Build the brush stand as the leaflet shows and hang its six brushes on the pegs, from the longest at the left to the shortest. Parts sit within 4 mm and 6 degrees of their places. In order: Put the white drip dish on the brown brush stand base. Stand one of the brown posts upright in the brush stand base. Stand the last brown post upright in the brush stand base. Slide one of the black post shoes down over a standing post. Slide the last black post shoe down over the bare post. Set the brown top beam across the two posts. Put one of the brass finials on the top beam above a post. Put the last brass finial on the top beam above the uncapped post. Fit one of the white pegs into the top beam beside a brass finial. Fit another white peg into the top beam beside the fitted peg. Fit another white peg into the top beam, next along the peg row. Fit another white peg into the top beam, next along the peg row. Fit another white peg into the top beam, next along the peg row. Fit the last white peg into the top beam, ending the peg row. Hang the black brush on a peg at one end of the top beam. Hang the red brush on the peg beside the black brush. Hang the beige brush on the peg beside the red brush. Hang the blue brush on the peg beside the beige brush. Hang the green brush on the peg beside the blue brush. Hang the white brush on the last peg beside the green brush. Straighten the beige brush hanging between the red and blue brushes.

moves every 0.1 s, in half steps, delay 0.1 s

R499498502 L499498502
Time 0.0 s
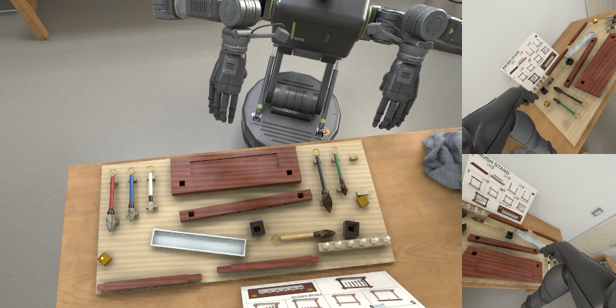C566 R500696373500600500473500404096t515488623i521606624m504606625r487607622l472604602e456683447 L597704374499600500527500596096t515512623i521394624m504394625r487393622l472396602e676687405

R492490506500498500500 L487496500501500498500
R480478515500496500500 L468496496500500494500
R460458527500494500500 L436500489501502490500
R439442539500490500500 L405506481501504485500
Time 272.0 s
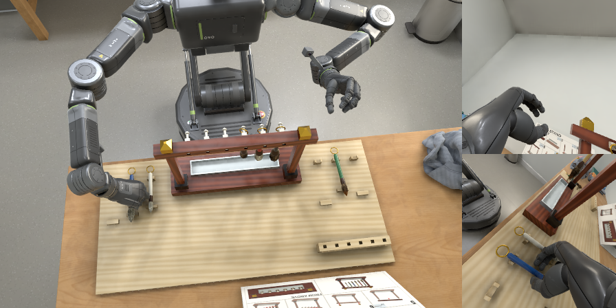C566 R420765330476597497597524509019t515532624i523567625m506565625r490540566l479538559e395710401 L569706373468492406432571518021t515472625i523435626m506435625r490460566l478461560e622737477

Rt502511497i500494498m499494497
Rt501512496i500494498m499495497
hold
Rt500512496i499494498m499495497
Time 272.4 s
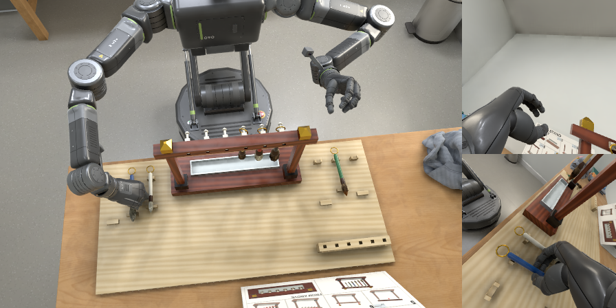C566 R420765330476597497597524509008t516538623i522561623m505561623r490540566l479539560e395710401 L569706373468492406432571518021t515472625i523435626m506435625r490460566l478461560e622737477

hold
hold
hold
hold
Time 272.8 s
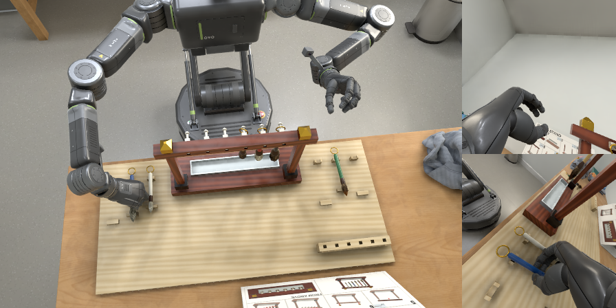C566 R420765330476597497597524509007t515538623i522560623m504561622r490540566l479539560e395710401 L569706373468492406432571518021t515472625i523435626m506435625r490460566l478461560e622737477

hold
hold
hold
R499490502
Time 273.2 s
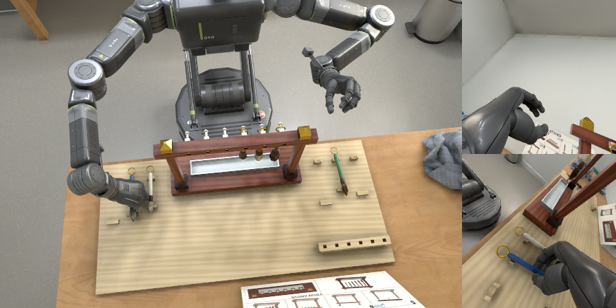C566 R420765330476597497597524509007t515538623i522560623m504561622r490540566l479539560e395710401 L569706373468492406432571518021t515472625i523435626m506435625r490460566l478461560e622737477

R499482504
R498466512499496504500e499474502
R497454522499488508500
R497440541497478514500
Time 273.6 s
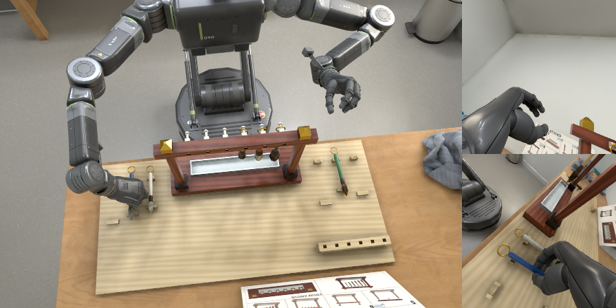C566 R420761331475597497596525511007t515538623i522560623m504561622r490540566l479539560e395709401 L569705373468492406432571518021t515472625i523435626m506435625r490460566l478461560e622737477

R501436559497468520500
R510434573495458528500
R520434578493452534500
R530440580492448537500e488444530
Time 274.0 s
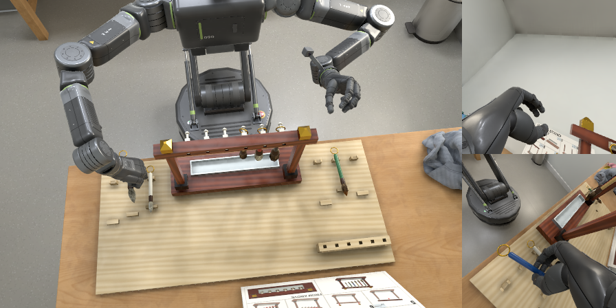C566 R420749342463592487586539531007t515538623i522560623m504561622r490540566l479539560e389700407 L569705373468492406432571518021t515472625i523435626m506435625r490460566l478461560e622737477

R538444576491446539500
R546450572490446543500
R553454568488446542500
R557460563485446544500
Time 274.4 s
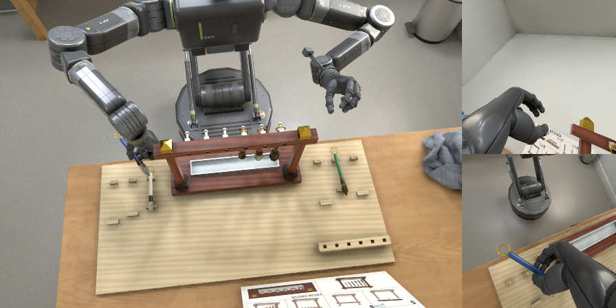C566 R427738355448578464557562554007t515538623i522560623m504561622r490540566l479539560e388690411 L569706373468492406432571518021t515472625i523435626m506435625r490460566l478461560e622737477

R559462558485448544500e546448501
R563466552484448547500
R564470549484448547500
R563476544484448549500
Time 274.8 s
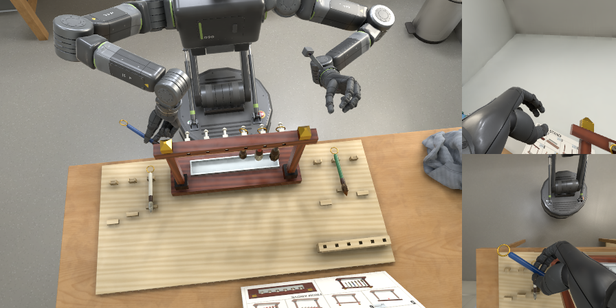C566 R439730365445556438514580559007t515538623i522560623m504561622r490540566l479539560e396680412 L569705373468492406432571518021t515472625i523435626m506435625r490460566l478461560e622737477

R565478539484450549500e590444502
R567480533485450552500e604436511
R566482528485452552500e605446514
R565486521485452552500e601468508
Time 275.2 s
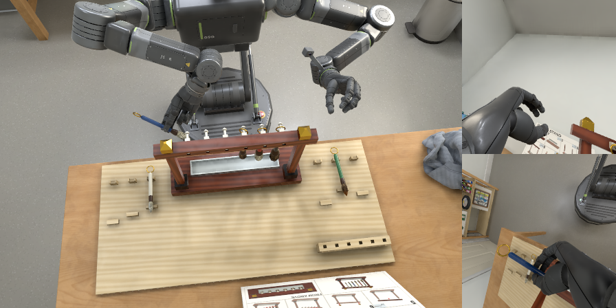C566 R453726371456530416467582547007t515538623i522560623m504561622r490540566l479539560e412669412 L569705373468492406431571518021t515472625i523435626m506435625r490460566l478461560e622737477

R565490515485452552500e597480505
R565490509484452554500
R566492505486454554500
R566496497486454554500
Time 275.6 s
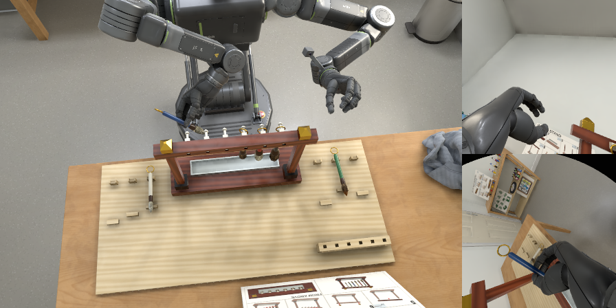C566 R466723373478509403428566522007t515538623i522560623m504561622r490540566l479539560e431664414 L569705373468492406432571518021t515472625i523435626m506435625r490460566l478461560e622737476

R565498488488454555500e575510502
R564502479488454555500e552530484
R562504472489456558500e530546468
R560508465490458556500e515554461
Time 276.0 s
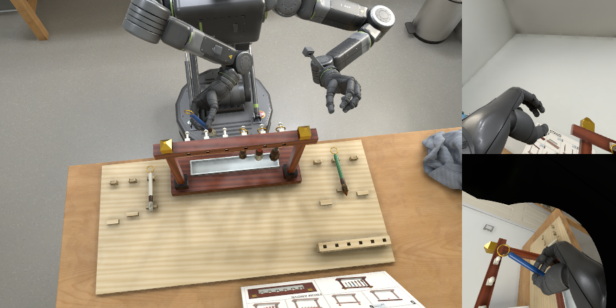C566 R481723369508498400407535492007t515538623i522560623m504561622r490540566l479539560e446666414 L570706373468492406431571518021t515472625i523435626m506435625r490460566l478461560e622737476

R554506463492462550500e505548466
R542504470494472538500e497538472
R528504478496480526500e492528479
R513502487497490514500e494516487
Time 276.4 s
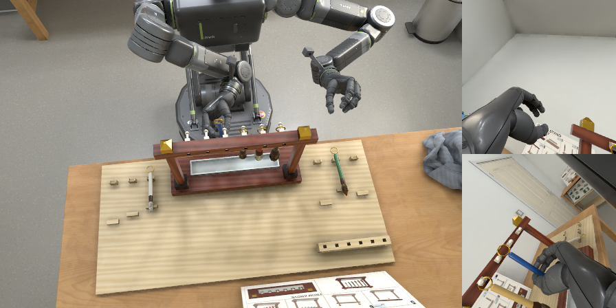C566 R492724363530500405405504470007t515538623i522560623m504561622r490540566l479539560e447675407 L569705373468492406432571518021t515472625i523435626m506435625r490460566l478461560e622737476

R504500495e497506495
Re502500501
hold
R497498501500498500500
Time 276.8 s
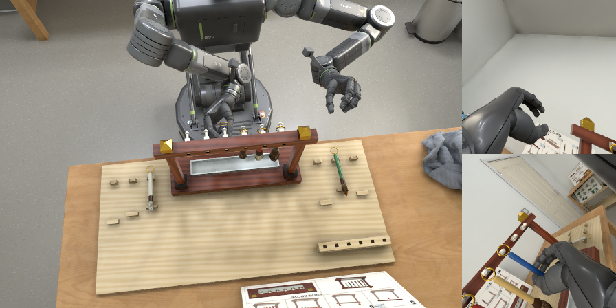C566 R493725362533500406406500467007t515538623i522560623m504561622r490540566l479539560e446677405 L569706373468492406432571518021t515472625i523435626m506435625r490460566l478461560e622737477

L497496501
R497498501500500500500
hold
hold
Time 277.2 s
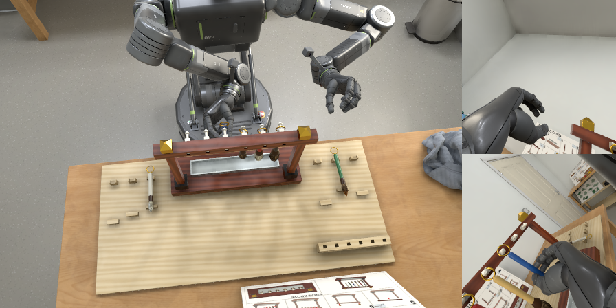C566 R493725361534500406406500466007t515538623i522560623m504561622r490540566l479539560e446677406 L569706373468492406432571518021t515472625i523435626m506435625r490460566l478461560e622737476

R498496499496496499500
R497496497494494498500
R496496494492492497500
R496498494492492497500
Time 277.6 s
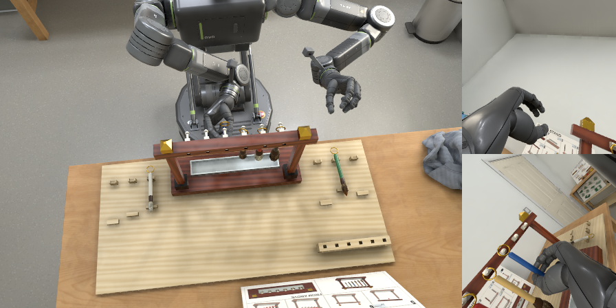C566 R494724361536498407407500464007t515538623i522560623m504561622r490540566l479539560e446677406 L569706373468492406432571518021t515472625i523435626m506435625r490460566l478461560e622737476

R497498497494494498500
hold
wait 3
R496498501
hold
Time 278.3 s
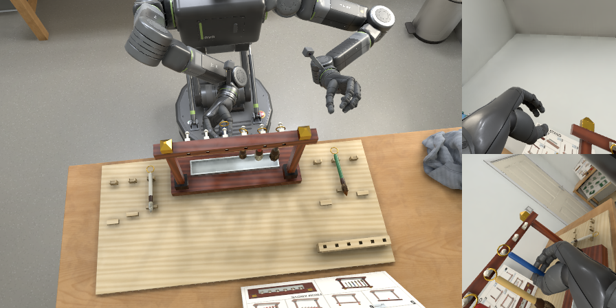C566 R494724360539495408408500461007t515538623i522560623m504561622r490540566l479539560e446677405 L569706373468492406432571518021t515472625i523435626m506435625r490460566l478461560e622737476

R496498501
hold
hold
R498498499499500497500
R499498496
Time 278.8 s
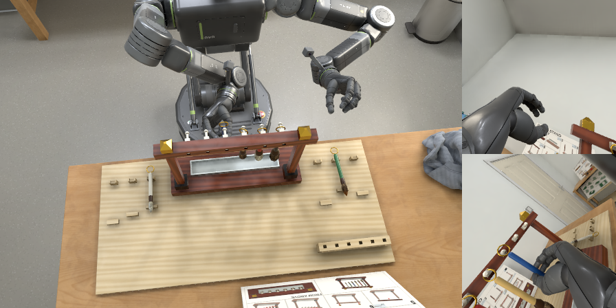C566 R493724360539495408408500461007t515538623i522560623m504561622r490540566l479539560e445677405 L569706373468492406432571518021t515472625i523435626m506435625r490460566l478461560e622737476

R500498487
R501498479
R500498475
R500500475
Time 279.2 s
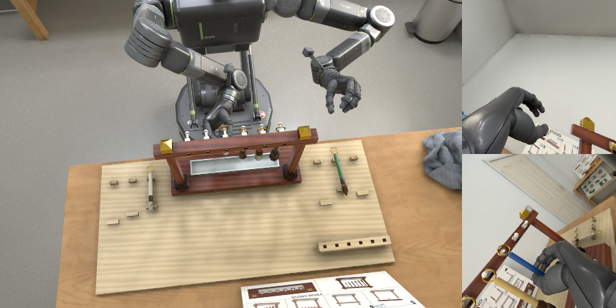C566 R494724357539494408408500461007t515538623i522560623m504561622r490540566l479539560e445677405 L569706373468492406432571518021t515472625i523435626m506435625r490460566l478461560e622737476

R499502483
R499504491
R499504497
R498504499
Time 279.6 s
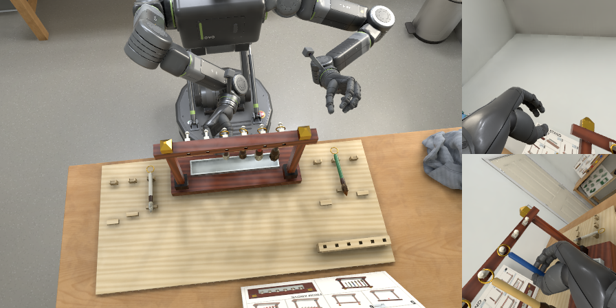C566 R494725353539494408408500461007t515538623i522560623m504561622r490540566l479539560e445678404 L569706373468492406432571518021t515472625i523435626m506435625r490460566l478461560e622737476

hold
hold
hold
R498496506500498500500
R497496509502498501500
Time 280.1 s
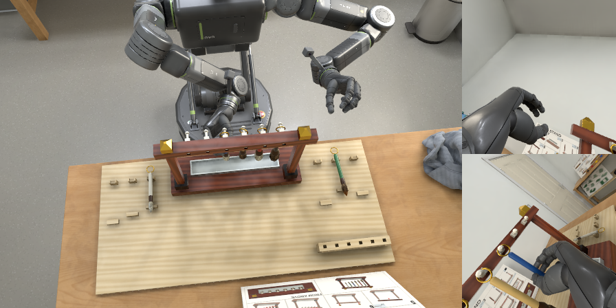C566 R494726353539494408408500461007t515538623i522560623m504561622r490540566l479539560e445679404 L569706373468492406432571518021t515472625i523435626m506435625r490460566l478461560e622737476

hold
hold
hold
R497500501t501509497i500496499m500497499 L500492487499506497500t500502500i500499500m500498500
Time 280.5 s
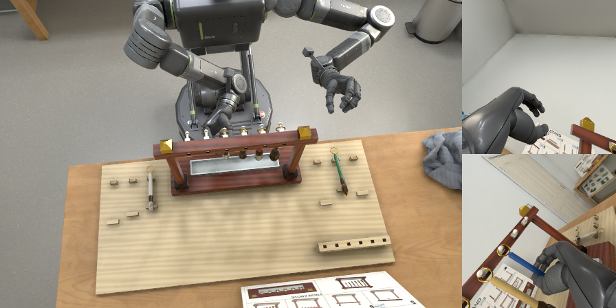C566 R494726354540495408408500460007t515538623i522560623m504561622r490540566l479539560e445678404 L569706373468492406432571518021t515472625i523435626m506435625r490460566l478461560e622737476

R497502501t500503499i500499499m500499499 L501488471500514494500t500505500i500495500m500494500
R497500501t500499500i500501500m500501500 L505482447501526490500
Ri500501500m500501500 L508480431504534487500
Rt500498500i500502500m500502500 L516482421511540487500m500499500
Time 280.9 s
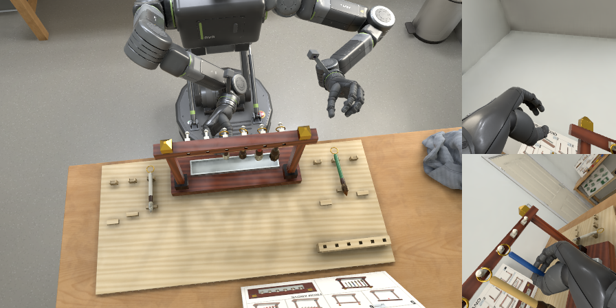C566 R494726354540495408408500460009t515538623i522561623m503562622r490540566l479539560e445678404 L570704368460494409436573524029t515475625i523431626m506431625r490460566l478461560e622737475

R499498504 L523490419519542487500
R495498509 L530504423530542491500
R492496516t500495500i500501501m501501501 L534516429540538494500
R489496528t500493501i501502501m502502502 L535528438551536498500
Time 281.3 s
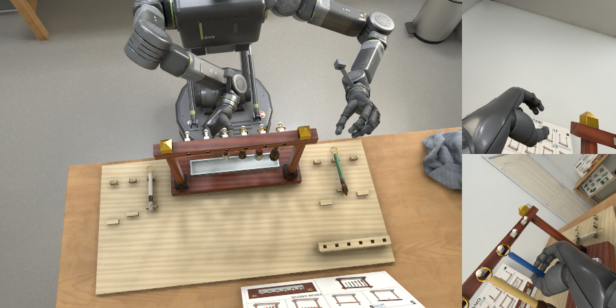C566 R494726355540495408408500460013t515536623i522563623m503563622r490540566l479539560e445678404 L573703352437507423451573547032t515476625i523430626m506430625r490460566l478461560e621738469

R484498535501500498500 L535536446559530501500e499440460
R475498538504504493500t500496501i501501501m502501502 L538546456568524504500e496436461
R463498534509508484500t500498500i501501501m501501501 L535558463574516506500e492444455
R448496523518516470500t500498500 L532562473578508507500e489446458
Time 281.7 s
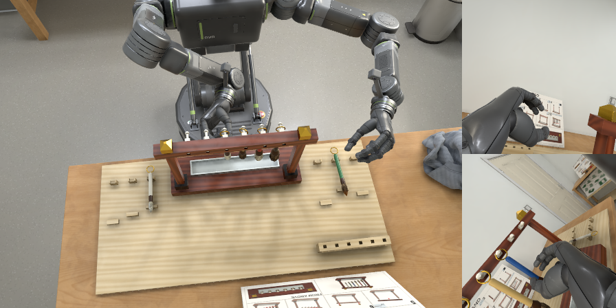C566 R491726360539496408408502461021t515529624i523565624m505565624r490540566l479539560e443677405 L579712342422531446465549580032t515476625i523430626m506430625r490460566l478461560e620729461

R435496510526524460500 L525566481582500508500
R424494500530532453500e422492501 L520562490582492506500
R419496496533538450500e425478515 L513564498582486502500
R420494494532544449500e437462530 L509562505580480499500
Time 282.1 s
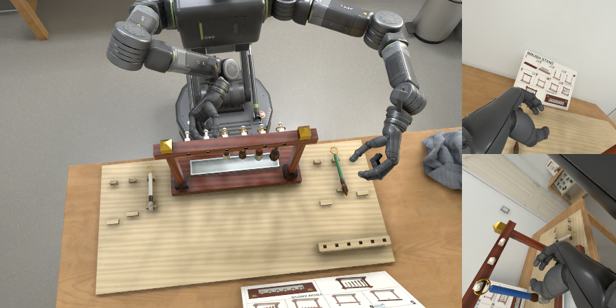C566 R479726363525503403407529477023t515528624i524566625m506566625r490540566l479539560e431678404 L585725338418549470465499594032t515476625i523430626m506430625r490460566l478461560e617719453

R421496491531548451500e439466530 L504564508580472495500
R423498489528550453500e436486521 L500560513577466490500
R424498487528552454500e432508509 L497556516571460484500
R424500487526556454500e434520503 L493552521566456478500
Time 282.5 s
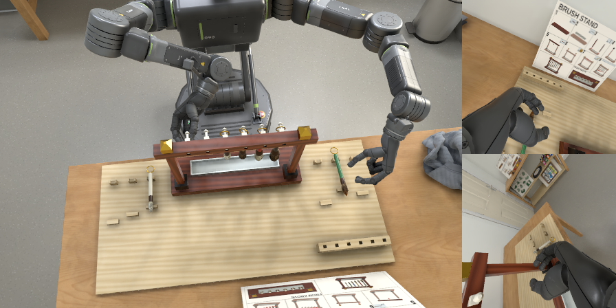C566 R463726361498519402421559513024t515528624i524566625m506566625r490540566l479539560e418672409 L586738340422562486450454574032t515476625i523430626m506430625r490460566l478461560e612712443

R425500485523558455500 L491546522560452472500
R427500486519558456500 L488540523554450463500
R427500486516558457500 L485538525547450454500
R427500486515560456500 L481532525538452449500
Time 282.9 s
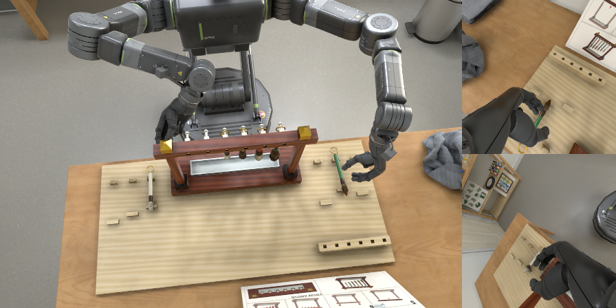C566 R448728359471538412453574548024t515528624i524566625m506566625r490540566l479539560e405676410 L586749344438578493424443532032t515476625i523430626m506430625r490460566l478461560e605705435

R429502485513560456500 L478526522528456448500e442470453
R431502485511562455500 L479518518519466456500e446474459
R430502487508560456500 L483512513511476468500e458482469
R434502489506560456500 L491508509506488483500
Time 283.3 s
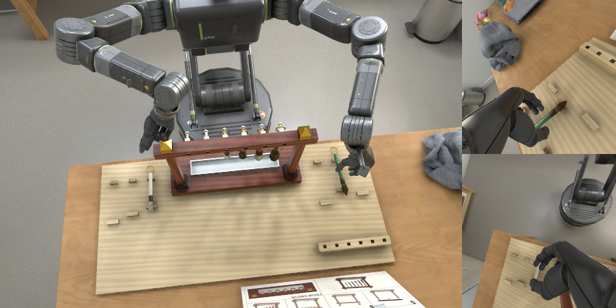C566 R434729356454557432500576565024t515528624i524566625m506566625r490540566l479539560e395682411 L584755348468595496405468496032t515476625i523430626m506430625r490460566l478461560e595699427

R439504492503554459500 L496502505503496492500
R451502494503544467500e460520518
R465500497499530477500
R481498500500516487500
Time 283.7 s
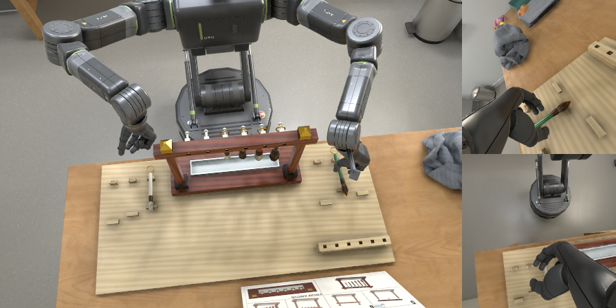C566 R422731355451573452543568559024t515528624i524566625m506566625r490540566l479539560e385687415 L584756349476597497403476490032t515476625i523430626m506430625r490460566l478461560e592698425

R493498502499506496500
hold
hold
hold
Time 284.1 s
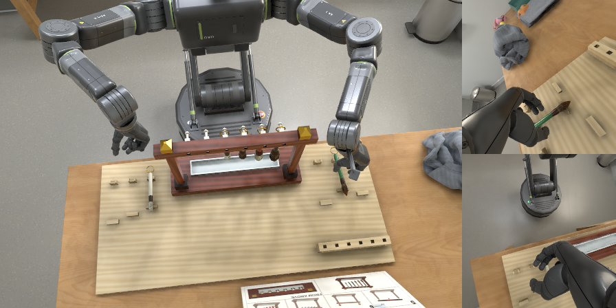C566 R419731355451576456551565556024t515528624i524566625m506566625r490540566l479539560e383688416 L584756349476597497403476490032t515476625i523430626m506430625r490460566l478461560e592698424

hold
R503498503
hold
hold
hold
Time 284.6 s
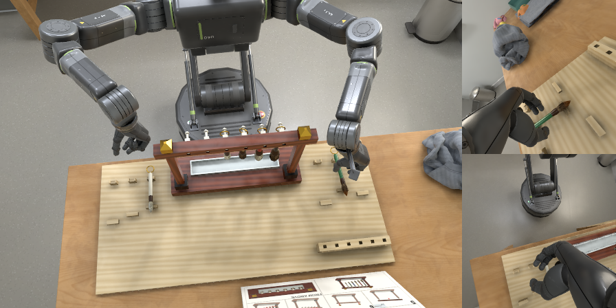C566 R420731355451575456551566556024t515528624i524566625m506566625r490540566l479539560e383687416 L584756349476597497403476490032t515476625i523430626m506430625r490460566l478461560e592698424

L501518503500496500500t500496500i500504500m500503500
L502536501502494501500t500495499i500503499m500502499
L502544501502494501500t500491498i500505499m500504499r500500498l501499498
L500532500t500498500i500502500m500501500r499500500l501500500
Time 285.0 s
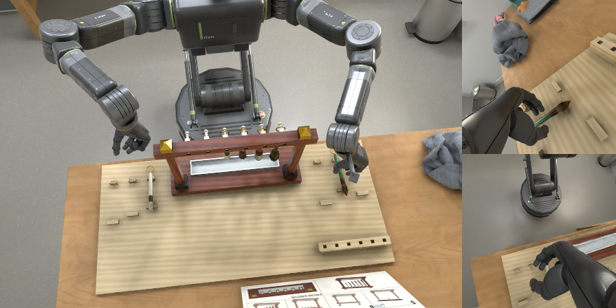C566 R420731355451575456551566556024t515528624i524566625m506566625r490540566l479539560e383687416 L584761349476597498404476487025t515473624i523433625m506432625r490460566l478461560e592700424

L501518503t500496499i500503500m500502500r500500499l501500500
Lt500503501i500499501m500500501r500500501l500500501
Li500499500
hold
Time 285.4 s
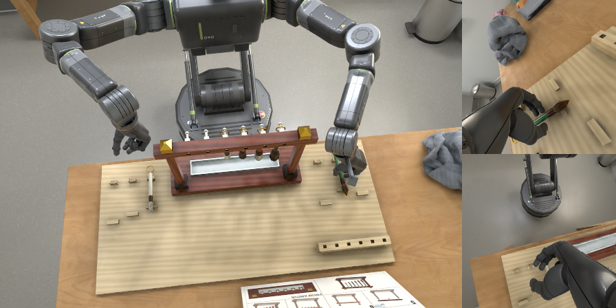C566 R420731355451575456551566556024t515528624i524566625m506566625r490540566l479539560e383687416 L584765349476597497404476487022t515471624i523434626m506433625r490460566l479461559e592702423

hold
Lt500494500i499503500m499504500
Lt501489498i499506499m499506498
Lt501489498m499506498
Lt502489497i499506498m499506498
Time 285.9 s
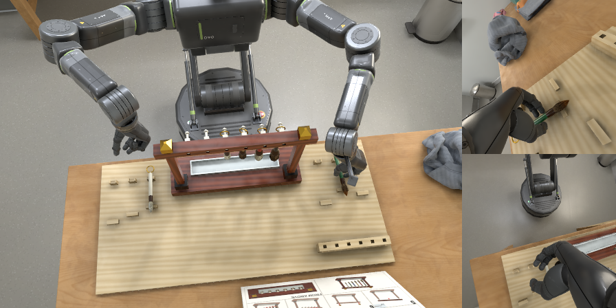C566 R420731355451575456551566556024t515528624i524566625m506566625r490540566l479539560e383687416 L584765349476597497404476487012t516465624i522438625m505437625r490460566l479461559e592702423

Lt501489497i499506498m499506497
Lt501489496
Lt500488496m499506497
hold
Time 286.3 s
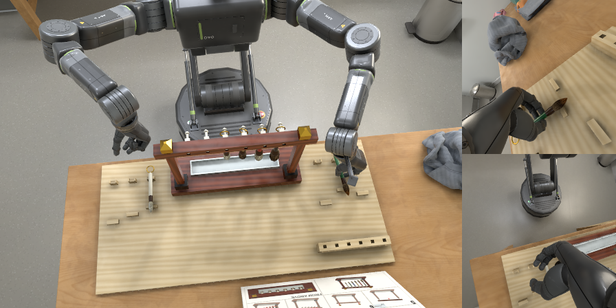C566 R420731355451575456551566556024t515528624i524566625m506566625r490540566l479539560e383687416 L584765349476597497404476487007t516462623i522439624m504440623r490460566l479461559e592702423

hold
L499490502
L499480504
L503460511500506500500
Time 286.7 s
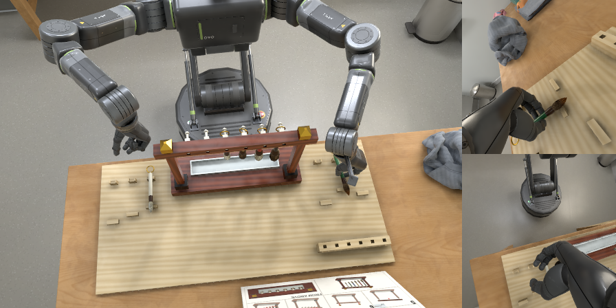C566 R420731355451575456551566556024t515528624i524566625m506566625r490540566l479539560e383687416 L584764349476597497404476487007t516462623i522439625m503440623r490460566l479461559e592702423

L508442521502514501500
L512420540503526503500e529460539
L511406556506538502500
L499402567504550501500
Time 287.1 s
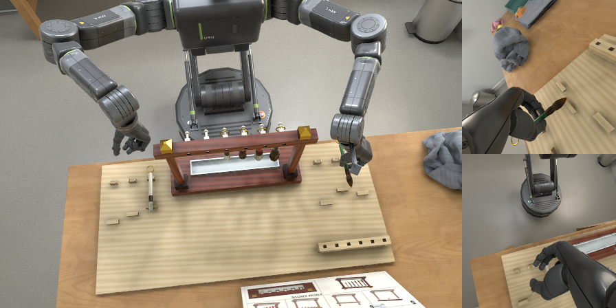C566 R420731355451575456551566556024t515528624i524566625m506566625r490540566l479539560e383687416 L585752354475597501403475498007t516462623i522439625m503440623r490460566l479461559e595698427

L483404570501558498500
L462412570497564497500
L442422565492568491500e527470558
L425436555487568487500e518474546
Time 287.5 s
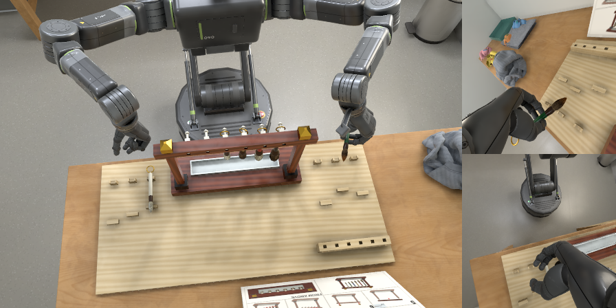C566 R420731355451575456551566556024t515528624i524566625m506566625r490540566l479539560e383688416 L581735367479597510409477536007t516462623i522439625m503440623r490460566l479461559e604690441

L412446549482566485500e511478535
L401456543477562482500e503480522
L395466537473560479500e494478511
L389474530471556473500e486476497
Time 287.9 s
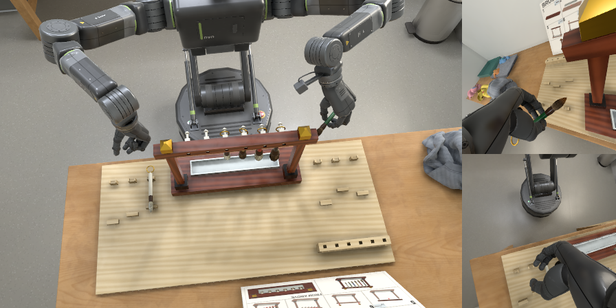C566 R420731355451575456551566556024t515528624i524566625m506566625r490540566l479539560e383688416 L565725376494600502432494573007t516462623i522439625m503440623r490460566l479461559e607686449

L384480525468554470500e475472485
L384486518465552467500e459468472
L384490514464550463500e447460463
L385494510465548459500e432460452
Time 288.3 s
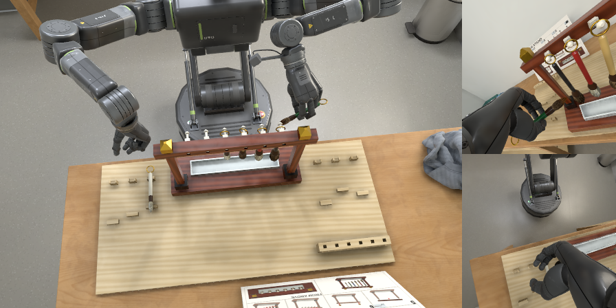C566 R420731355451575456551566556024t515528624i524566625m506566625r490540566l479539560e383688416 L544721379512597479464524590007t516462623i522439625m503440623r490460566l479461559e602680446

L386498506464544456500e415458444
L391502499465542453500e403462442
L394504496466540449500e394464444
L399506492468538445500e388470450
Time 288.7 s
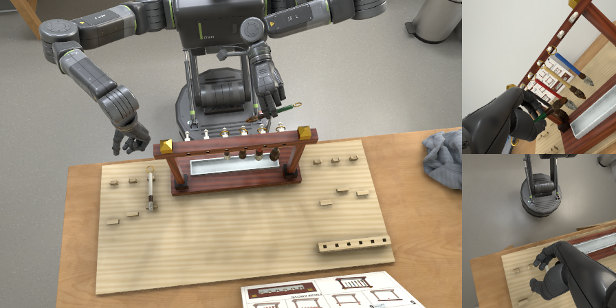C566 R420731355451575456551566556024t515528624i524566625m506566625r490540566l479539560e383687416 L522721379530582451502550586007t516462623i522439625m503440623r490460566l479461559e586672437

L405506487468538443500e385474460
L411508483472536440500e388478469
L416508480472534438500e403496468
L422510476475534435500e422512468
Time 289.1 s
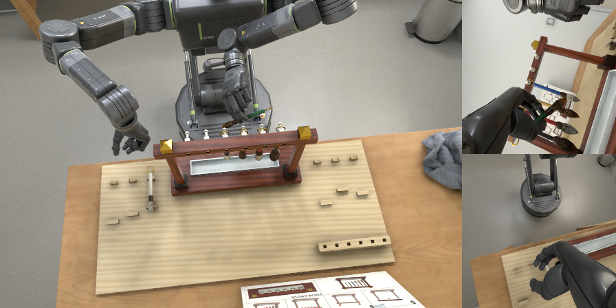C566 R419731355451575456551566556024t515528624i524566625m506566625r490540566l479539560e383688416 L504721375542555428544557570007t516462623i522439625m503440623r490460566l479461559e564666429

L427510472478534434500e447530463
L435508466483530431500e470536465
L442508464485528432500e489542465
L451506463489526433500e504542470
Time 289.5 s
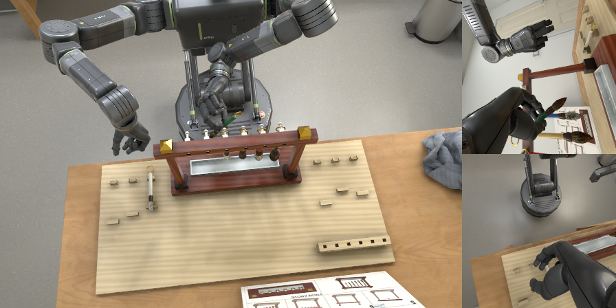C566 R420731355451575456551566556024t515528624i524566625m506566625r490540566l479539560e383688416 L490723368544524413579537550007t516462623i522439625m503440623r490460566l479461559e552670422

L457504465490524435500e511540474
L470500471494518448500e517534480
L482500477496512463500e513528485
L494498487e513516492
